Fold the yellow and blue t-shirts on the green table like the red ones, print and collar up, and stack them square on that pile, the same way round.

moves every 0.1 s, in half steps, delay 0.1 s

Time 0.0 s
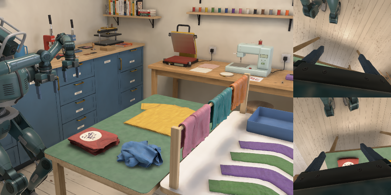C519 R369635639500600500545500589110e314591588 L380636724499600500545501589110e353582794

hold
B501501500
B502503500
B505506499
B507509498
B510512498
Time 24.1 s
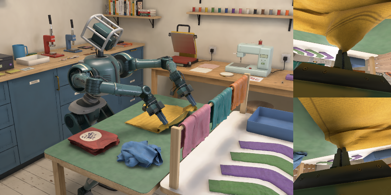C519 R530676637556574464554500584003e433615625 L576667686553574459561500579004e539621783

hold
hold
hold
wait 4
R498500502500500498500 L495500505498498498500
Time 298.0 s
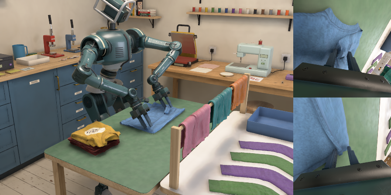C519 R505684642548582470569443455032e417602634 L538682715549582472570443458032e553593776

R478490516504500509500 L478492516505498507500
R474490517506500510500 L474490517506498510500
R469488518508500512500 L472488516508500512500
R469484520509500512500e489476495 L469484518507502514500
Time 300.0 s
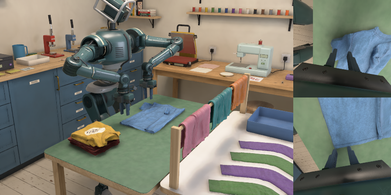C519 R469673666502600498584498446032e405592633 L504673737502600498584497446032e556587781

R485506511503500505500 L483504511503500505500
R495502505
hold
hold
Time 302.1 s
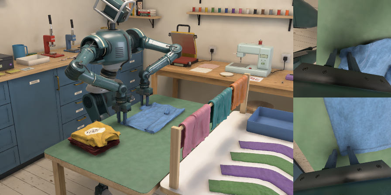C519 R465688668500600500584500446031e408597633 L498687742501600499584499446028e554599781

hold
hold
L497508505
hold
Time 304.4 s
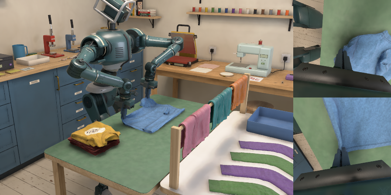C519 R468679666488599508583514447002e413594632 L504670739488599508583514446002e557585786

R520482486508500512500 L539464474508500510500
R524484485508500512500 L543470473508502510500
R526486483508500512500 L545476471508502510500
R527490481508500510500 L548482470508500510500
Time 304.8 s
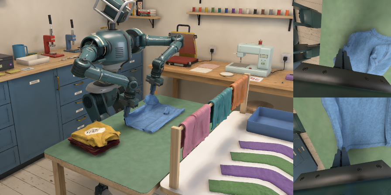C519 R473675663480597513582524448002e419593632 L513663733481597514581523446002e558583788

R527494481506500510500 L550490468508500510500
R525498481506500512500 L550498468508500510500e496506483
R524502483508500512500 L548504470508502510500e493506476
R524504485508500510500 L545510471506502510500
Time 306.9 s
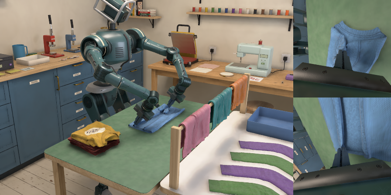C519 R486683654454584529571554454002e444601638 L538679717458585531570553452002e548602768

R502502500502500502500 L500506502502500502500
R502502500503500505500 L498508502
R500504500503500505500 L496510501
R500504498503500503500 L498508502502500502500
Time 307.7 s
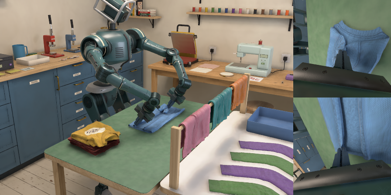C519 R486684654452582531569557455002e446603639 L537681718456584532569555453002e547604767

hold
R500500500500500500537 L500502500500500500537
hold
hold
hold
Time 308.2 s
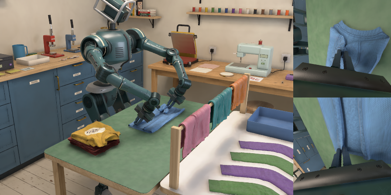C519 R486684654452582531569557455016e446603639 L537681718456584532569555453020e547604767

hold
hold
hold
hold
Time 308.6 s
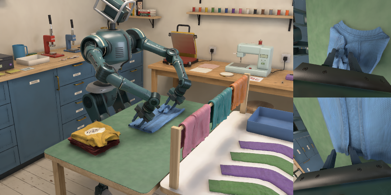C519 R486684654452582531569557455039e446603639 L537681718456584532569555453039e547604767

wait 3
R503500497498500498500 L502498498498502498500
R507500495 L507498495
R510500494499500496500 L510500494497502497500
R510500492497500495500 L510500492497502497500
R510498490497500495500 L510498492497502497500
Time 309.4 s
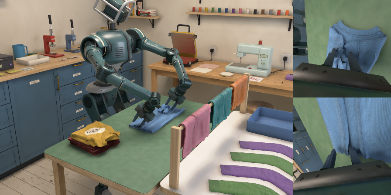C519 R488684653454583530570555455039e447602639 L538681717458585531569553451039e547603767

R510496492497500495500 L510498492497502497500
R512496492497500495500 L512500492495502495500
R512496492495500495500 L514498493495504495500
R512496494495500495500 L514496491495504495500
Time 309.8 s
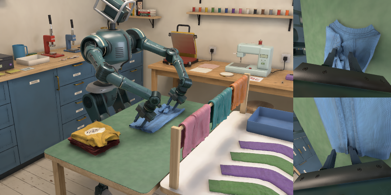C519 R490683652457586528572552454039e447601639 L541681715460587529570549448039e547603766

R512496494495500493500 L514496491495504497500e500488492
R510496494495500493500 L514498491495504497500e499488494
R509494496495500493500 L514498491495504495500e500492500
R509490498492506492500 L516494491491508494500
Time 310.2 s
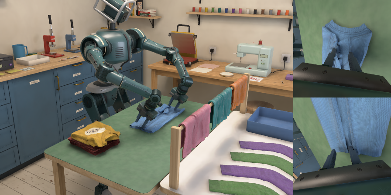C519 R493682650461589525575546452039e446600638 L544680713464589527570545444039e547601765

R510484502488514489500 L518490492487514493500
R511478507486518489500 L520486492487518493500
R513472513486518489500 L520482492487520493500
R516466518486518489500 L520478492487520493500
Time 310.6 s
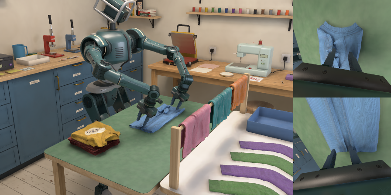C519 R495679651470593521572536441039e441597636 L548678712471593523565537434039e549598768

R519462523487518487500 L522474493485520493500
R520462527485520486500 L522474493485520493500
R522462532484520488500 L520474494485522493500
R521466534486520489500 L517478496485522493500
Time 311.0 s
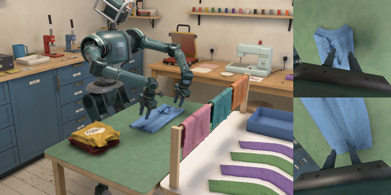C519 R499671656482597514566523428039e439592635 L552673710479596517556526421039e551593771

R521472535487520487500 L515480497485522495500
R522480540487524487500 L512486501487524495500
R521486544489528487500e512488503 L510492502489524493500e509484514
R521490552493532486500e516488504 L511494505493526494500
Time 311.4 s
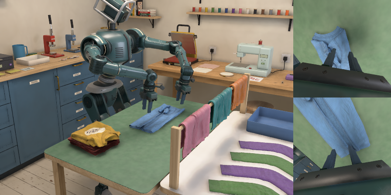C519 R504665666494600505553508415039e440589635 L555669710487599509541514410039e554590776

R520492558495532487500e521498507 L510494509495528495500
R521494568495534487500e527504508 L510494510495528497500
R524494575495534487500 L510494510493528496500
R523494579495536487500 L509496512495528497500
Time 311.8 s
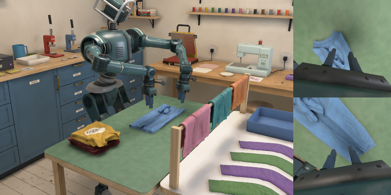C519 R507664678504600502534501406039e446589637 L557668712491599507524510403039e555588779

R525492581495534487500 L511496513495528495500
R524496583495534487500 L511496513495528495500
R526496584495534487500 L511498515495526495500
R525496580495534487500 L509498512495526497500
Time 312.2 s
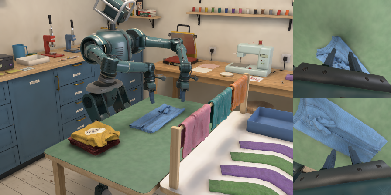C519 R512662695513599496510495401039e458592643 L560667714495600505504505400039e557587784

R524498573495532487500 L508498512495526497500
R525498569495532487500 L506498510495526495500
R525498563495532487500 L506500510495526495500e504490517
R524500557498528489500 L504500509497524497500
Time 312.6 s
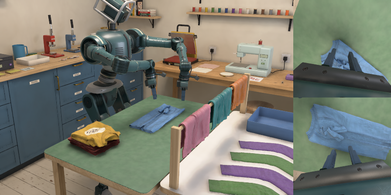C519 R518662710521597488486491401039e472595653 L561667717499600501485501401039e558586788

R525504551500524492500 L504500509498520500500
R525506545502518492500 L503504507500518500500
R523508542502516492500 L501506506500516500500
R522510538501514494500e527510537 L501506506500514500500
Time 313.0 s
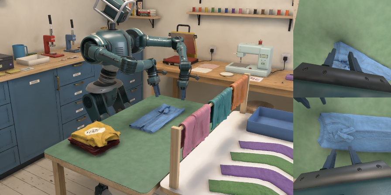C519 R523662721525596484470492405039e479598662 L562667718500600500471500404039e558586789

R522512538503514495500e525508536 L501506506500514500500
R520514537503514495500 L501508506500514500500
R519516533503512497500 L499510506500514500500
R518516529503512497500 L499510506500514500500
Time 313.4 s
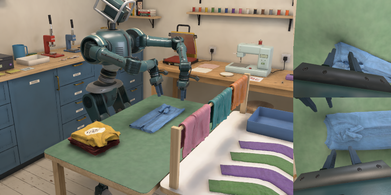C519 R527665729526595483460495409039e484601670 L562669720500600500461500408039e558587791

R519516527501512496500 L499510506500512500500
R517518524501510496500 L497510505500510500500
R516516522501510494500 L497510503500510500500
R514516520503510495500 L497510503500510500500
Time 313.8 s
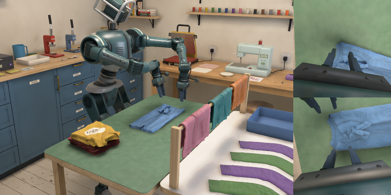C519 R531669735527595482453497412039e486604676 L561671721500600500453500412039e558588791

R514514520503508497500 L498508502500510498500
R515512516500508498500 L497508503500510498500
R511510513500506498500 L498506502500508500500
R506508508500504498500 L500504502
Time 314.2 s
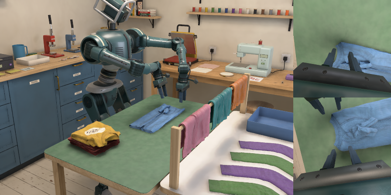C519 R534672739528594481446499416039e488606681 L561673722500600500446500416039e558589791

hold
hold
hold
R499496496500494502491 L504500501
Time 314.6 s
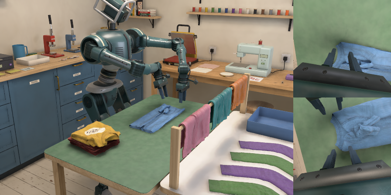C519 R534672739529594481446500416039e488607681 L561673722500600500446500416039e558589791

R496492491499488504500 L507500504
R494488488499484506500 L509498504
R495488487498482508500 L509498504
R497486485498480508500 L511496505
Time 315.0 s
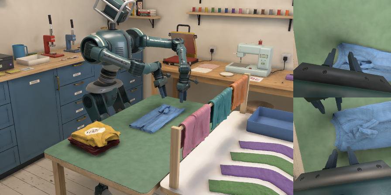C519 R533670736527595483457496410030e487604678 L563673722500600500446500416039e558589792

R495486485498478508500 L513496505
R494488482496476507500 L515496505
R494488480496474509500 L515498507
R494490480497474512500 L517498508
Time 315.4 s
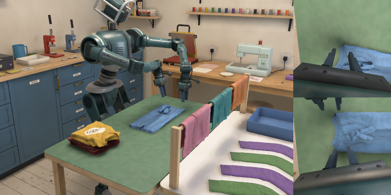C519 R532667733524596485472493404030e486601674 L565672724500600500446500416039e559589793

R494490480497472512500 L517498508
R494494480496470509500 L517496506
R495496478496470509500 L517496508
R495498478498468510500 L517496508e501490504
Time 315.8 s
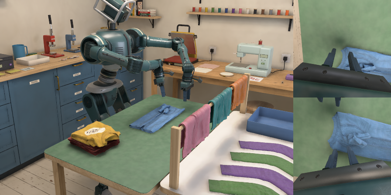C519 R531666729520597488493489401030e485598670 L569671725500600500446500416039e559589795

R495500478500468510500 L517496508
R497502479500466510500 L519496506
R497502479500466510500 L517498508
R497502479500466508500 L517498508
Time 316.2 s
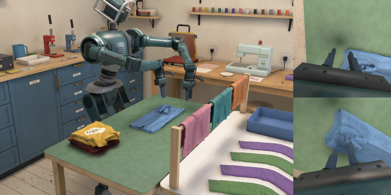C519 R530666724515598492518489402030e482596666 L573671727500600500446500416039e559588796

R497502479500468508500 L517496508
R496504481498470508500 L517496506
R498504481498470508500 L515498505
R498506483500472508500 L513498505
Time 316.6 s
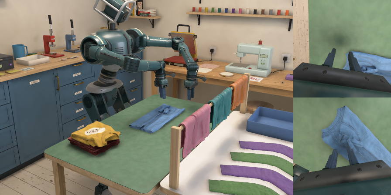C519 R530667720511599494541490409030e480595663 L576670728500600500446500416039e559588797

R500506484501474506500 L513498505
R499506485501476506500 L513498505
R499506487499478506500 L511498507
R498508489499480504500 L509498504
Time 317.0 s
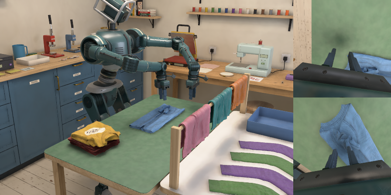C519 R529668717507600496557492418030e479595662 L579670729500600500446500416039e559588797

R500508490499484504500 L507498504
hold
hold
L502500500
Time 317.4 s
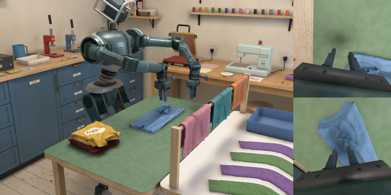C519 R530669715506600496563493422030e479595662 L579669730500600500446500416039e559588798

hold
R498500500500500500496 L500500500
R498500502500506498500
R500500502500512498500
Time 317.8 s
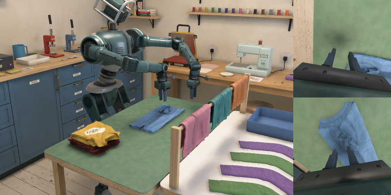C519 R529669716506600496562493421026e479595661 L580669730500600500446500416039e559588798

R499500504500516498500
R499500504501520496500
R497500503501522496500
R497500503501524496500
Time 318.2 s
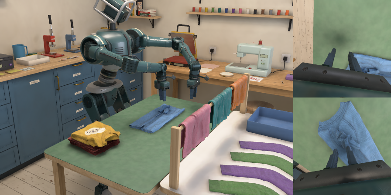C519 R529669716508600496550492414026e479596661 L580669730500600500446500416039e559588798

R497502505501526496500
R497502505501528496500
R497502505503528497500
R497502505501530494500
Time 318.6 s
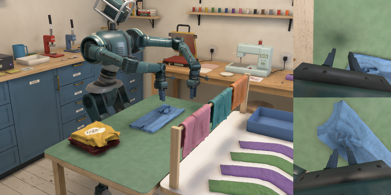C519 R528670717510599495529492405026e479597661 L580669730500600500446500416039e559588798

R497504505501532494500e502500502
R496504507501532494500
R499504506501534494500 L500500500
R497504505501534494500
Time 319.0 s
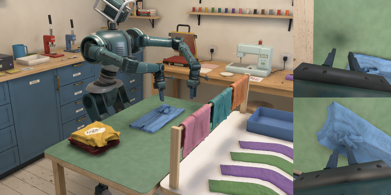C519 R528670719513599493508492401026e479598662 L580669730500600500446500416039e559588798

R497504505501534494500
R497506505503534495500
R497508505503534495500
R497508505501536494500
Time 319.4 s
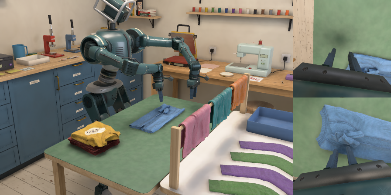C519 R527671720515599492483494402026e479601662 L580669730500600500446500416039e559588798

R496512507501534494500
R496518507503534495500
R497522505504534493500
R497524503504532493500
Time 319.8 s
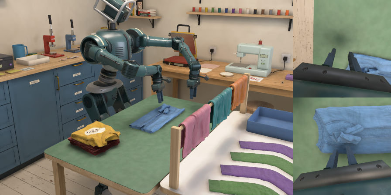C519 R526675721517598489458497409026e478605664 L580669730500600500446500416039e559588798

R497522503503524495500
R500520502503518497500
R500518500
R500516500
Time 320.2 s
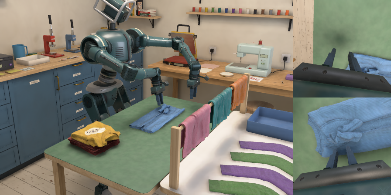C519 R526679722518598489446500416026e477608665 L580669730500600500446500416039e559588798

R500514500
R502512500
R502512498
R502510498
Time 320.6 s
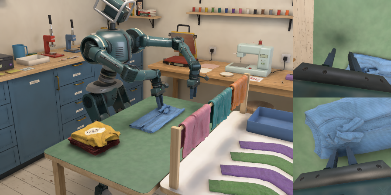C519 R526682722518598489446500416026e477610665 L580669730500600500446500416039e559588798

R506506493
R512500491
R518498486
R520498484
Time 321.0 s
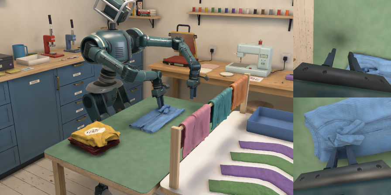C519 R528682720518598489446500416026e477610665 L580669730500600500446500416039e559588798

R521498480
R520498482502502502500
R520496482503502505500
R520496484503500505500
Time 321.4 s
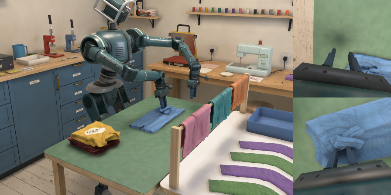C519 R533682716516598490446500416026e477609665 L580669730500600500446500416039e559588798

R518496486503500505500
R513496487503500505500
R510496490503500505500
R508496492
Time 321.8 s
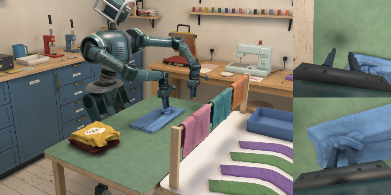C519 R536681713512599492446500416026e478608665 L580669730500600500446500416039e559588798

hold
hold
hold
hold
R505498497502500502500
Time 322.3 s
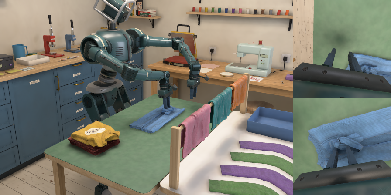C519 R536681713512599492446500416026e478608665 L580669730500600500446500416039e559588798

R508494494503500505500
R512492492505498507500
R514492491506500508500
R517494489506500508500
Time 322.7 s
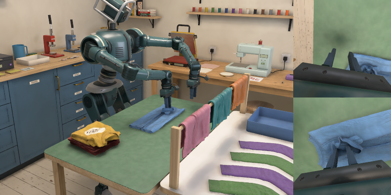C519 R539679711507600496446500416026e479607666 L580669730500600500446500416039e559588798

R518496486505500507500
R520496484505500507500
R522496483506500508500
R525500481506500508500
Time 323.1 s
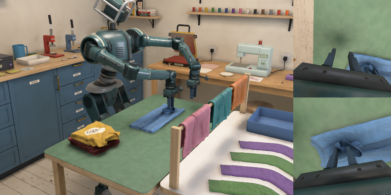C519 R543679708502600499446500416026e480607668 L580669730500600500446500416039e559588798

R527502480505500507500
R525502481505500507500
R520502484503500507500
R512496491500500502500
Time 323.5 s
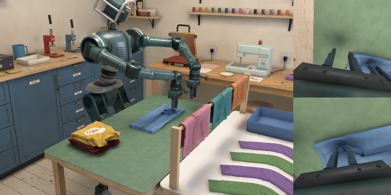C519 R548679704496600502446500416026e483607672 L580669730500600500446500416039e559588798

R507486495498500498500
R504476499497500495500
R502472498497500495500
R502470500497500495500
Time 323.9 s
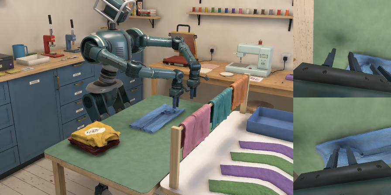C519 R549674703499600501446500416026e483605671 L580669730500600500446500416039e559588798

R500474500
R500484500
hold
hold
